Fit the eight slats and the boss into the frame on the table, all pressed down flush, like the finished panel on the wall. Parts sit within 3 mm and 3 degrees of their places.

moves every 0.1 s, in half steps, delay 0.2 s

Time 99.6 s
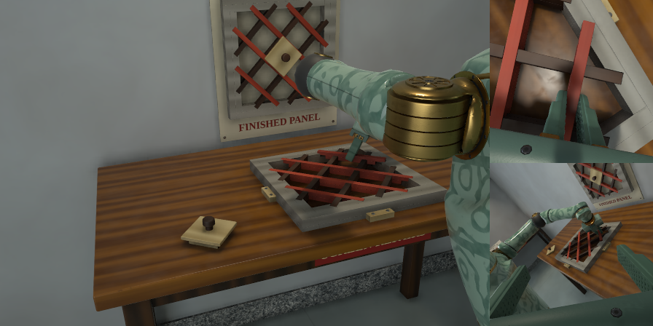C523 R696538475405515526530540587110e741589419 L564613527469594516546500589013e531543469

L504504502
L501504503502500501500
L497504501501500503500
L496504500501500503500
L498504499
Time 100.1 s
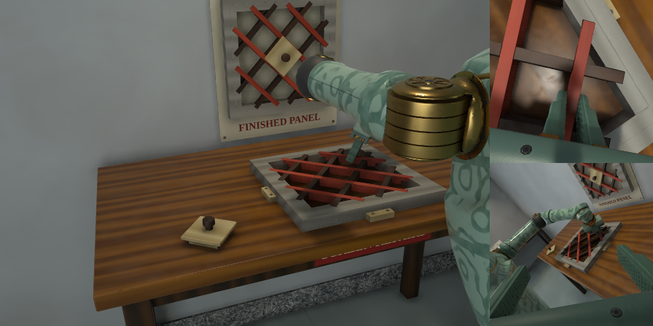C523 R696538474405515526530539587110e741589419 L564614528468593517546500589013e532544469

L501506498502500501500
hold
hold
L501506498500500500527
hold
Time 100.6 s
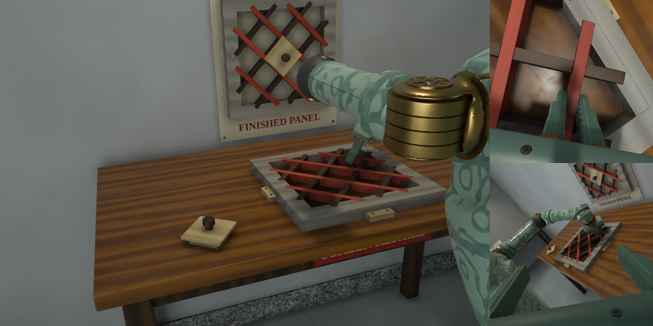C523 R696538474405515526530539587110e741589419 L564615528467593517546500589013e532544469

hold
hold
L499490497
L501462498
L497432496498498499500
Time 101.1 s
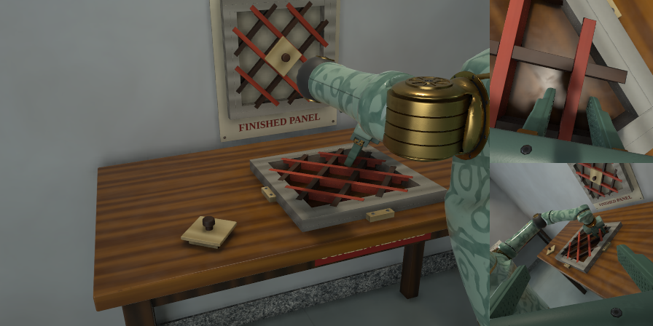C523 R696538474405515526530539587110e741589419 L564615527467593517546500589040e532544469

L479418479
L456424457498498499510
L434452438499496497500
L422480426
L417496418
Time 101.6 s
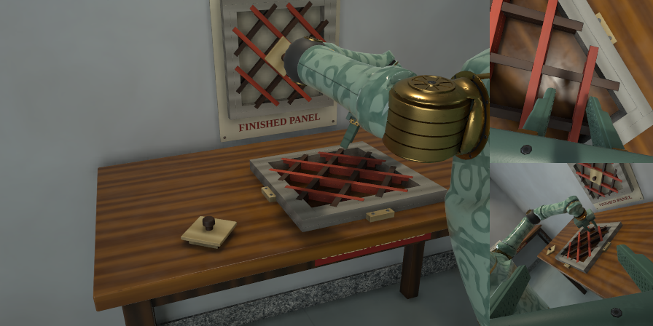C523 R696538474405515526530539587110e741589419 L557598520468593516545500589050e521533464

L416498416498496499500
L415498418
L415500418498496499500
L415500418
L415500418498498499500
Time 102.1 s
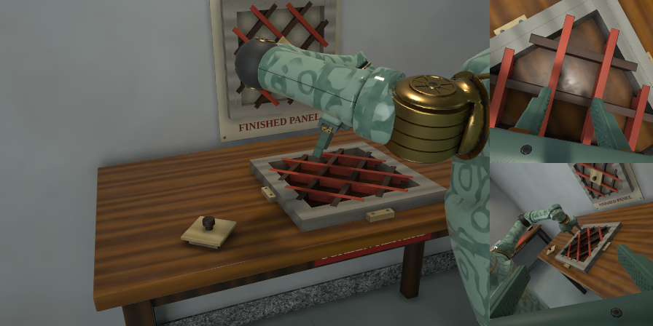C523 R696538474405515526530539587110e741589419 L535598500469594516542499591050e498532445

L416500416496496498500
L416498416
L415498418498496499500
L415500418
L415500418498496499500
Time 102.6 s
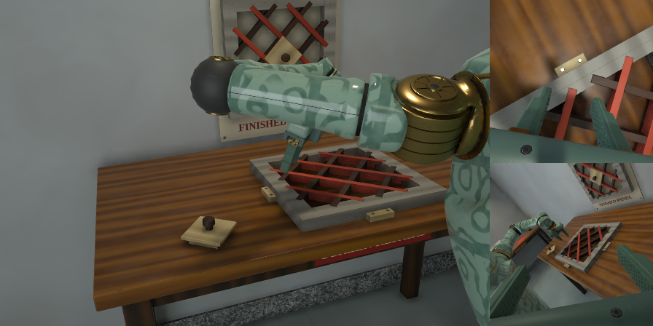C523 R696538474405515526530539587110e741589419 L513597479470594514540499592050e482537416

L415500418
L415500418498498499500
L415500418498498499500e515566381
L415500418498496499500e523554387
L419502419e528532398
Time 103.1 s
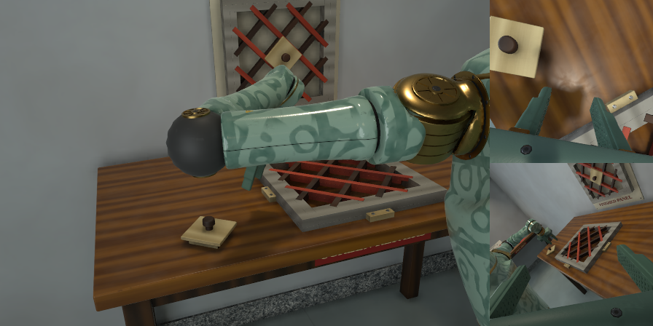C523 R696538474405515526530539587110e741589419 L491597458471595513539499592050e480551384

L426500427497496501500e527508415
L439498442e521498437
L464498468e513496464
Le503498488
hold
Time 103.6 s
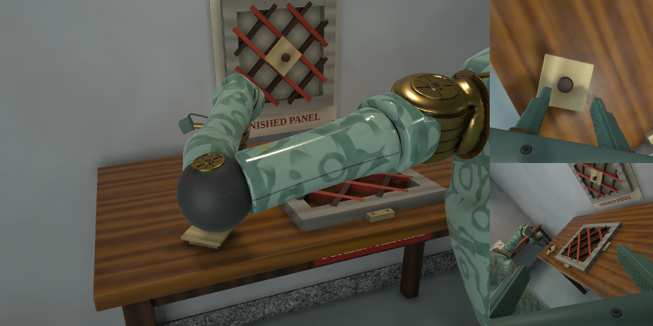C523 R696538474405515526530539587110e741589418 L475597442472595512537499593050e486555364

L500498500
L498504499
L493532501
L488562503
L488570503
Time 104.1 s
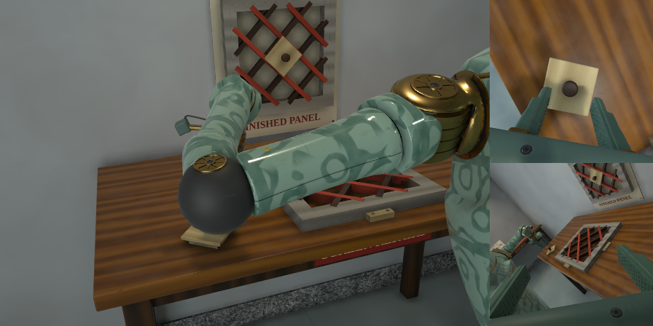C523 R696538474405515526530539587110e741589418 L474600443471595512536500593050e486555364

L490560502e497498501
L495534502e497492501
hold
hold
L499500497500500500460
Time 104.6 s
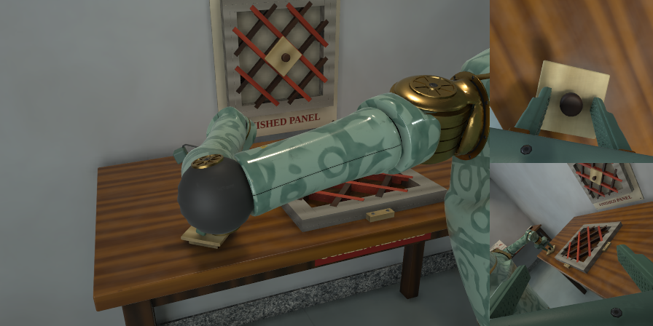C523 R696538475405515526530539587110e741589419 L472612443471595511536500593050e486555365

L500500500500500500460
L500500500500500500460
L500500500500500500475
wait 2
L501470498
L505438503
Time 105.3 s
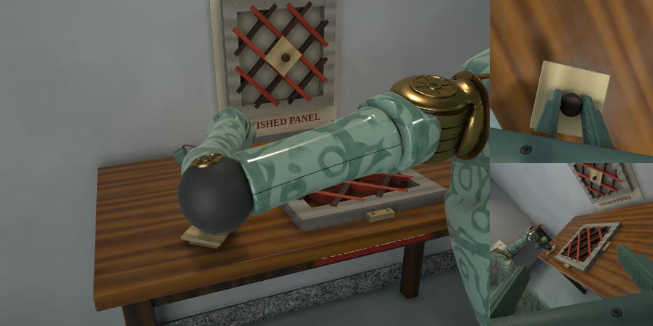C523 R696538474405515526530539587110e741589419 L472612443471595511536500593024e486555365

L526424519
L550432539500502500500
L573458557
L585482564500504500500e473484585
L588496566501504498500
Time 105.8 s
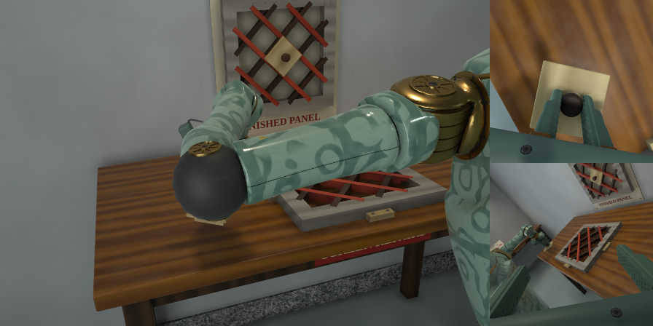C523 R696538474405515526530539587110e741589419 L479597449471595512537500593024e483550373

L590498567501504498500
L592498568501504498500
L592498568500504500500e499468619
L590500567500504500500e509468617
L590498567503504499500e520468616
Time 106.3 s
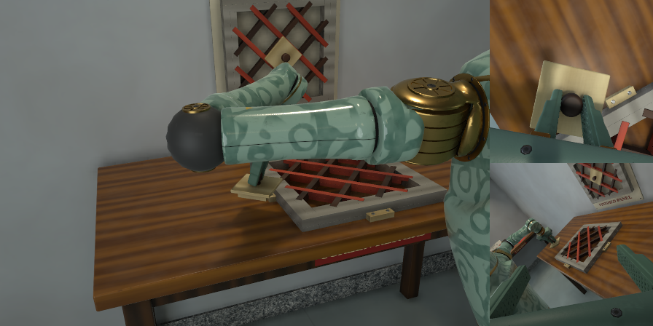C523 R696538474405515526530539587110e741589419 L502597466472595513540500592024e479544401

L590500567501504498500e531474617
L590500567501504498500
L588500566501504498500
L590498567501504498500
L589498569502504501500
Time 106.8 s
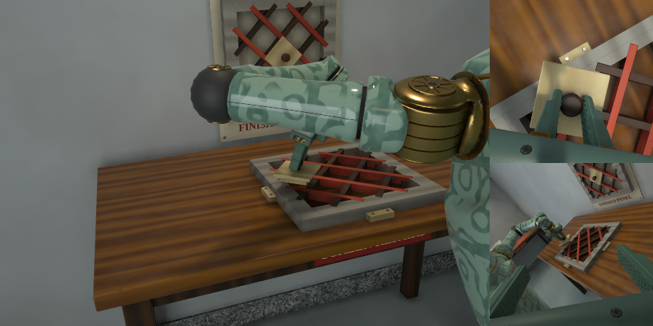C523 R696538475405515526530540587110e741589419 L526597483472595513543500590024e488538431

L586498565502504501500
L572498554503504499500
L554498541
L526498524501502498500
L509498509
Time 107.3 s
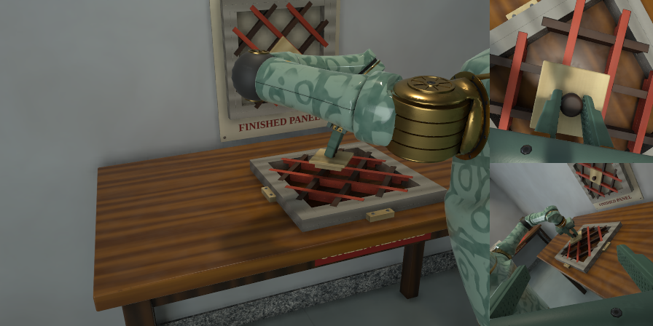C523 R696538475405515526530540587110e741589419 L548597499473595514546500589024e504537452

hold
hold
hold
hold
L500518500497500512500
L500536500495500520500
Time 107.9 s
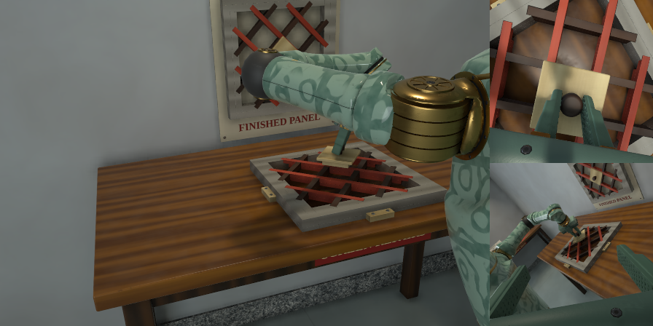C523 R696538475405515526530539587110e741589419 L550597501473595515546499589024e505537453

L500538500495500515500
L501526498
L503512499
L508504502
L506506501502500496500
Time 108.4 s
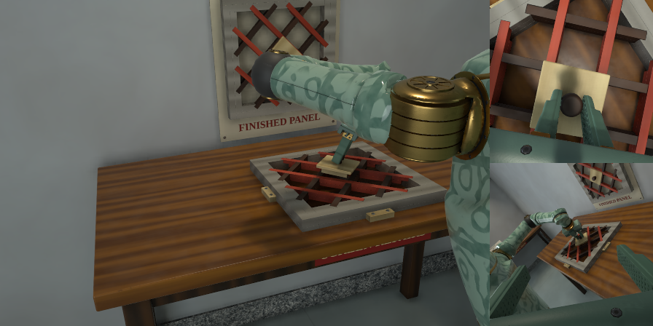C523 R696538474405515526530539587110e741589419 L550604501464593512546506589024e509539457

L501510498504500491500
L496512498506500487500
L495510497504500486500
L495512497
L496512498
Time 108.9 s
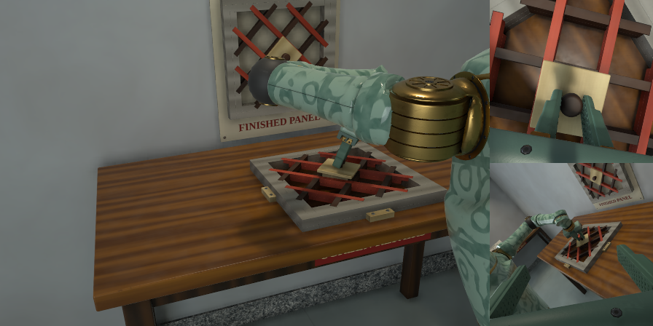C523 R696538474405515526530539587110e741589419 L550606501470594514546501589024e506543454

L498508499
hold
hold
L498502499500500500525
hold
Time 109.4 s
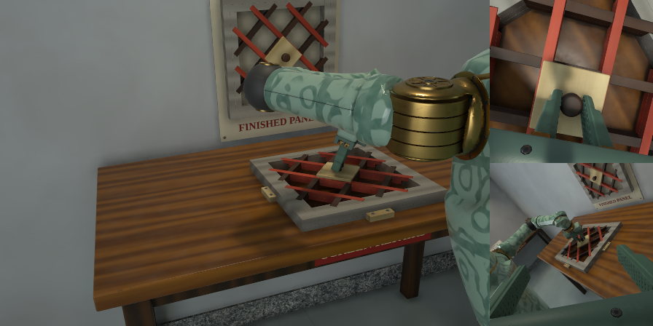C523 R696538474405515526530539587110e741589419 L550608501472595515546499589024e505544454

hold
hold
L501494498
L500470500
L500442500501500503500
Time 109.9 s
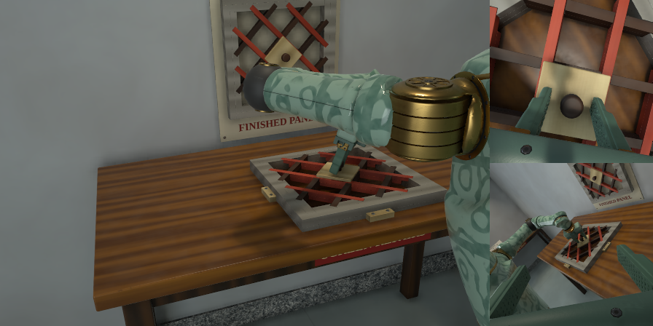C523 R696538474405515526530539587110e741589419 L550608501472595515546500589049e505544454

L500418496503500504500
L502406490502500505540
L503400488502500505500
L504402486502500505500
L504402486502500505500
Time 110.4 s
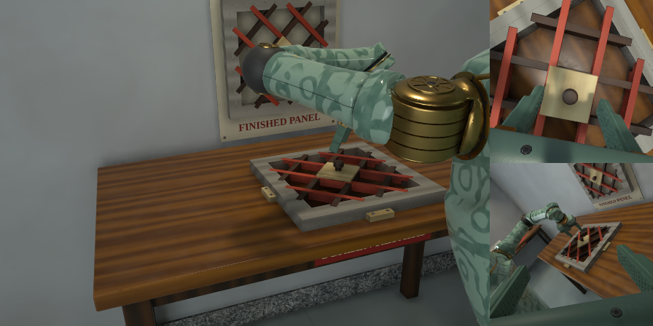C523 R696538474405515526530539587110e741589419 L550588500470594516546499589090e505532452

L503402484502500505500
L503400484502500505500
L503404484503500504500
L505416485503498504500
L503432488
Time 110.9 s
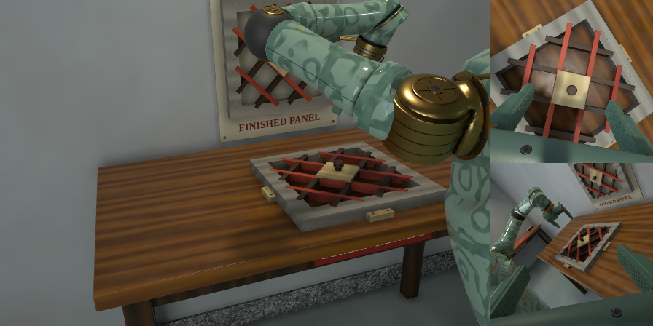C523 R696538474405515526530539587110e741589419 L551562496466592519547499588089e507516448

L501458494501500503500
hold
hold
hold
hold
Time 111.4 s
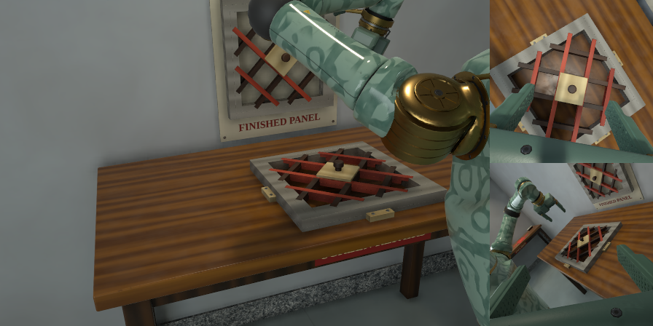C523 R696538474405515526530540587110e741589419 L551553494464591520546499589089e509510446

hold
hold
hold
hold
hold
